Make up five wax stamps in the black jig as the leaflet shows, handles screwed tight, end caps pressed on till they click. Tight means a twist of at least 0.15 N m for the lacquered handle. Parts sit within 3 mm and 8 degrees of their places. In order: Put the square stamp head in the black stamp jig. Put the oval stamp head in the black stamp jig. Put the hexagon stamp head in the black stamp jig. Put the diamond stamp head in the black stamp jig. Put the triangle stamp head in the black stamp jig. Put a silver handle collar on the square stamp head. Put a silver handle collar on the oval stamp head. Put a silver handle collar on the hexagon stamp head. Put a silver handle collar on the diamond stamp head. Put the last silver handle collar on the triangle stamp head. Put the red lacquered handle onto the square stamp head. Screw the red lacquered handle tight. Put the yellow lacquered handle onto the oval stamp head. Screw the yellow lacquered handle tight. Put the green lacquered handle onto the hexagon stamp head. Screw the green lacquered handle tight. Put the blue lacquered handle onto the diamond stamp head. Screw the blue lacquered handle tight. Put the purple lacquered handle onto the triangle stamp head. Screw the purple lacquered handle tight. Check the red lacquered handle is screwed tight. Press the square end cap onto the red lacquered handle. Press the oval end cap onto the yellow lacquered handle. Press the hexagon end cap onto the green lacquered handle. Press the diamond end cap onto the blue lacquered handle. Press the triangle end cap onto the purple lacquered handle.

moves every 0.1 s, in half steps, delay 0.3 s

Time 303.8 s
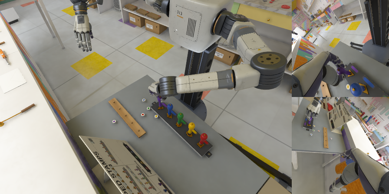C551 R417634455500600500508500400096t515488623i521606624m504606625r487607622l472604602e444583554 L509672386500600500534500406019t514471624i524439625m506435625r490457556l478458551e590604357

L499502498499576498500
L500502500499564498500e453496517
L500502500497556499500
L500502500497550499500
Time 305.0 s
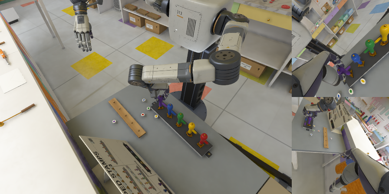C551 R417634455500600500508500400096t515488623i521606624m504606625r487607622l472604602e444583554 L509672386500600500412500453019t517471624i524438625m506436625r490457556l478458551e561605364

hold
hold
Lt495477492i498511496m500509497
hold
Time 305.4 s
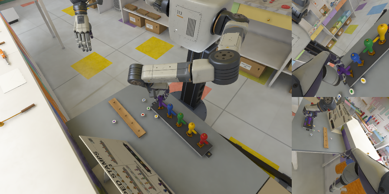C551 R417634455500600500508500400096t515488623i521606624m504606625r487607622l472604602e444583554 L509672386500600501410500456019t518471624i524438625m507437625r490457556l478458551e561605364

Lt497487496i499506498m500505498
Lt500499500i500501500m500501500
Lt500502500i500498500m500498500
Lt500504500i500496500m500496500
Lt499509500i500489500m500491500r500501502l500501501
Lt498511500i500488500m500489500r500501504
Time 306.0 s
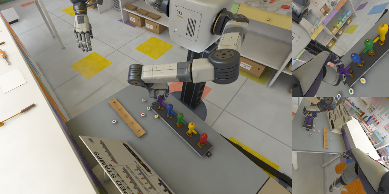C551 R417634455500600500508500400096t515488623i521606624m504606625r487607622l472604602e444583554 L509672386500600500411500455021t518472624i524437626m507435625r490457556l478458551e561605365

Lt498507500i500492500m500493500l501502505
Lt499502500r500501506l501501504
Lt499499500
Lr500501505l500500502
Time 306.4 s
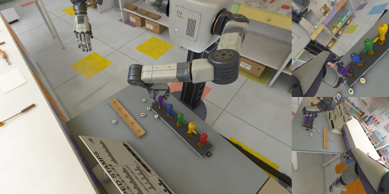C551 R417634455500600500508500400096t515488623i521606624m504606625r487607622l472604602e444583554 L509673386500600500410500455041t516482624i524426626m507425625r490459559l478459552e560605365

L500492500r500500502
L502474499500498500500r500500502l500500502
L509454490500490500500
L522444473500476500500l500500502
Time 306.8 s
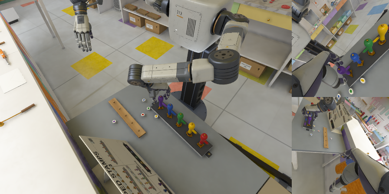C551 R417634455500600500508500400096t515488623i521606624m504606625r487607622l472604602e444583554 L509672386500600500410500455043t515482624i524425626m507424625r490460565l478460556e560605365

L538450452500460500500e563474480
L555472434502444499500l501500501e586486473
L564490419500432500500e601500472
L568500416500428500500e604508477
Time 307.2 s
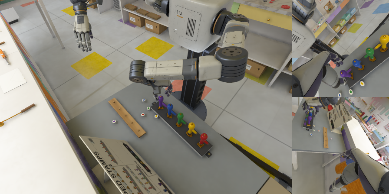C551 R417634455500600500508500400096t515488623i521606624m504606625r487607622l472604602e444583554 L511664384500600500414500448042t515482624i524425626m507424625r490460566l478461558e565601363

L566502417500428500500e603510484
L566500417500430500500e601510491
L566500417500428500500e597510497
L566500419500428500500e592512503
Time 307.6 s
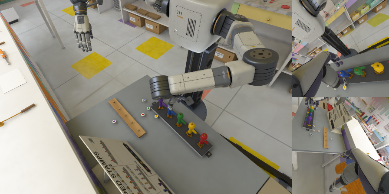C551 R417634455500600500508500400096t515488623i521606624m504606625r487607622l472604602e444584554 L523661368500600500446500416042t515482624i524425626m507424625r490460566l479460559e585600358

L566502419500430500500e586512507
L568506416500428500500e581508511
L560518425500436500500
L549540440500448500500
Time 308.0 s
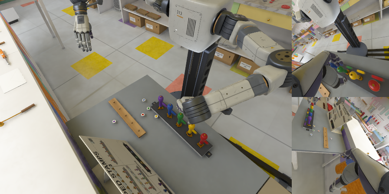C551 R417634455500600500508500400096t515488623i521606624m504606625r487607622l472604602e444583554 L537661351500600500495500400042t515482624i524425626m507424625r490460566l479460559e605602357

L532552459499464498500
L514542480497482499500
L504526494
L500514500
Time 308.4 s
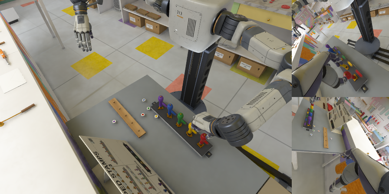C551 R417634455500600500508500400096t515488623i521606624m504606625r487607622l472604602e444583554 L551667335500600501544501410042t515482624i524425626m507424625r490460566l479460559e619606360

L498508501
L498504501
L500502500
hold
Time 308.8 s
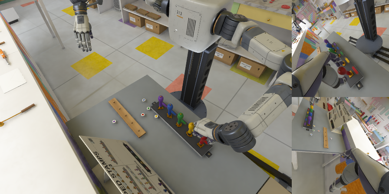C551 R417634455500600500508500400096t515488623i521606624m504606625r487607622l472604602e444583554 L552672333500600500548500412042t515482624i524425626m507424625r490460566l479460559e621608360

hold
Lt500498500i500501500m500501500
Lt500489499i499506499m500505499r500500499l500500499
Lt500498500i500502500m500501500r500501500l500501500
Lt501489498i499507499m500506499r500500499l500500499
Lt500502500i500501500m500502500r500500501l500500501
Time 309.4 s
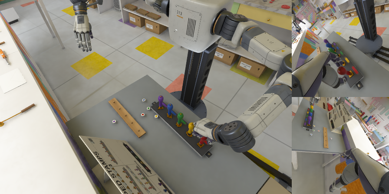C551 R417634455500600500508500400096t515488623i521606624m504606625r487607622l472604602e444583554 L552672333500600500548500412041t515481624i524425626m507425625r490460566l479460559e620608360

Lt500494499i500503499m500503499r500500499l501500500
L500500500500496500500t499504501i501498501m500499501r500500501l500500501
L500500500500486500500
L503500501501484502500m500499501
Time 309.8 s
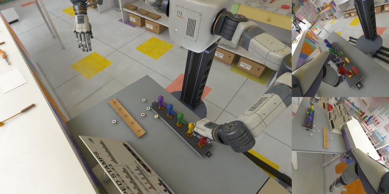C551 R417634455500600500508500400096t515488623i521606624m504606625r487607622l472604602e444583554 L552672333500600500548500412029t516474623i523431625m507430624r490460566l479461559e620608360

L503500501501490502500
hold
hold
Lt500495500i500506500m500505500
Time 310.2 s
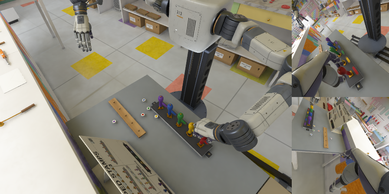C551 R417634455500600500508500400096t515488623i521606624m504606625r487607622l472604602e444583554 L552672333500600500554500416033t515476624i524429626m507429625r490460566l478461559e623609361

Li500507500
Lt500495500i500507499m500505500
Lt500496500i500505499m500505500
Lt501500500i500502500m500503500
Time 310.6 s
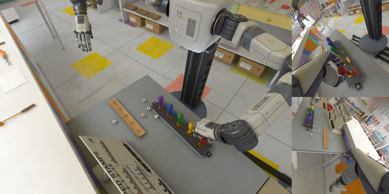C551 R417634455500600500508500400096t515488623i521606624m504606625r487607622l472604602e444583554 L552672333500600500555500416031t515476624i524430626m507430625r490460566l478461559e623609361

Lt501490497i499505499m500504498r500500499l501500499
Lt502479493i498510497m499508496r500500497l501500497
Lt503471489i497514495m499512494
Lr500500497
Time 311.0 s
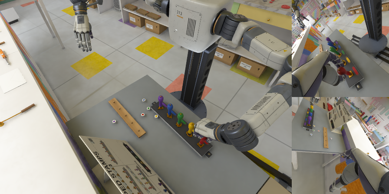C551 R417634455500600500508500400096t515488623i521606624m504606625r487607622l472604602e444583554 L552672333500600500555500416023t515473625i524436626m507435626r490460566l478461559e623609361

L499500498500514500500i498514495m500514494r500500497l501500498
L497502499500528500500l501499498
L497502497500534500500t502474490r500500497l500500498
L497502499499532498500t500474490m499513495r500500497l500500498e468494493
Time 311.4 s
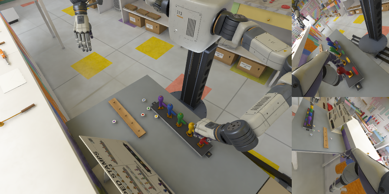C551 R417634455500600500508500400096t515488623i521606624m504606625r487607622l472604602e444583554 L552672333500600500554500416019t515470624i523437625m506435625r490460563l479461557e623609361

L500502500499526498500
L500502500500522500500t497474490m499511495r500499497l500499498
L500502500500516500500
L500502500500510500500
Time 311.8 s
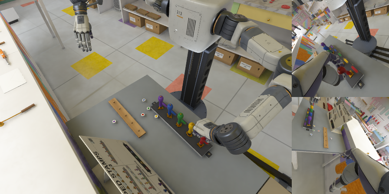C551 R417634455500600500508500400096t515488623i521606624m504606625r487607622l472604602e444583554 L552672333500600500534500406019t519470624i524437625m506436625r490460560l479460554e617608359

L499502498500496500500t496474490r500499499l500499499
L499502498500484500500
L500502500500484500500
Lt496474490m501511496r499499499l500499499
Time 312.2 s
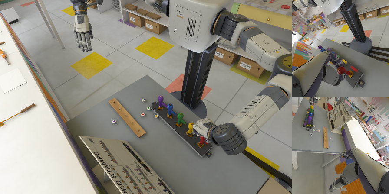C551 R417634455500600500508500400096t515488623i521606624m504606625r487607622l472604602e444583554 L552672333500600500525500403018t519470624i524437625m505437624r490459557l479459552e614608358

hold
hold
Lt497485496i498508498m500507498
L500500500t500499500i500501500m499501500
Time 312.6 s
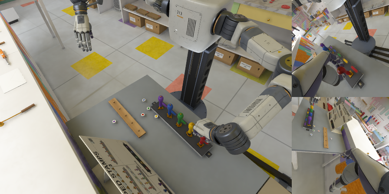C551 R417634455500600500508500400096t515488623i521606624m504606625r487607622l472604602e444583554 L552672333500600500533500406019t517470624i524437625m506436625r490458556l478458551e616609359

Lt500502500i500498500m499498500r501500500
Lt500503500i500496500m500496500
Lt499505500i500493500m500494500r500500502l500501502
Lt498505500i500494500m501494500r500501504l500501503
Lt498503500m501497500l501502506
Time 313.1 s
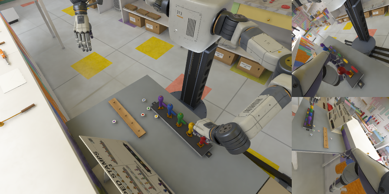C551 R417634455500600500508500400096t515488623i521606624m504606625r487607622l472604602e444583554 L552672333500600500533500406023t518473624i524435626m505435625r490458556l478458551e616608359

Li499499500r500501506l501502506
L500500500500496500500
L500500500500486500500r500501504
L500500500500472500500r500500502l500500501
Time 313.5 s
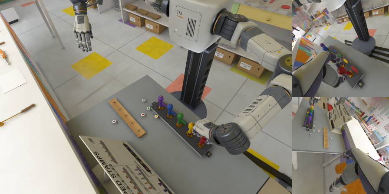C551 R417634455500600500508500400096t515488623i521606624m504606625r487607622l472604602e444583554 L552672333500600500533500406034t516477624i524429626m506429625r490459560l478460555e616609359

L502498499500452500500r500500502l500500501e543496512
L503498501500450500500
L503498501500472500500
hold
